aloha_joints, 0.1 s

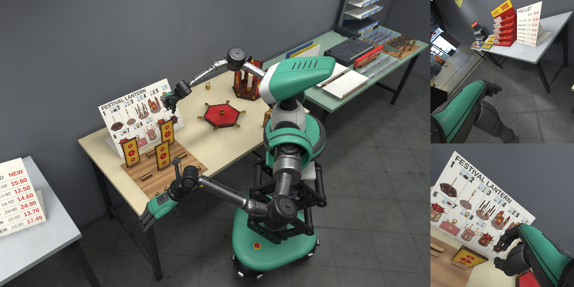R joints 119 28 -110 85 70 -90 101, 619 -164 228, 2 -4 -100, 70 -72 4, 21, tips 15 29 124, 24 65 125, 6 64 125, -10 40 66, -22 39 60. L joints 98 87 -63 91 72 -82 28, 494 554 330, 1 0 -100, -89 -45 -1, 96, tips 15 12 123, 21 -106 124, 4 -106 125, -13 -107 122, -28 -104 102. Torso joints 220. Base. Camera 253 1182 1323, 7 -72 -69, -99 -12 3
[1.703, 1.524, -1.105, 1.595, 1.263, -1.436, 0.486, 1.00, 0.015, 0.012, 0.123, 0.021, -0.106, 0.124, 0.004, -0.106, 0.125, -0.013, -0.107, 0.122, -0.028, -0.104, 0.102, 2.077, 0.494, -1.916, 1.491, 1.218, -1.563, 1.767, 0.22, 0.015, 0.029, 0.124, 0.024, 0.065, 0.125, 0.006, 0.064, 0.125, -0.010, 0.040, 0.066, -0.022, 0.039, 0.060, 0.220, 0.000, 0.000, 0.000]

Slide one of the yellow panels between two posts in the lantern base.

[1.704, 1.525, -1.105, 1.597, 1.264, -1.438, 0.486, 1.00, 0.015, 0.012, 0.123, 0.021, -0.106, 0.124, 0.004, -0.106, 0.125, -0.013, -0.107, 0.122, -0.028, -0.104, 0.102, 2.028, 0.385, -1.918, 1.379, 1.200, -1.505, 1.746, 0.23, 0.015, 0.029, 0.124, 0.024, 0.065, 0.125, 0.006, 0.064, 0.125, -0.010, 0.040, 0.066, -0.021, 0.039, 0.059, 0.220, 0.000, 0.000, 0.000]
